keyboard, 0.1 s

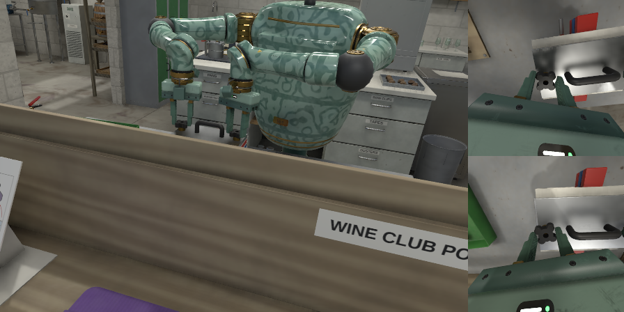R -134 368 1018, 0 100 -1, 100 0 -10, 36. L 32 368 963, -2 100 -2, -79 0 61, 39. Base. Camera 527, 3 42 91, 100 -7 0

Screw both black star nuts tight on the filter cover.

R> x10 L> x10
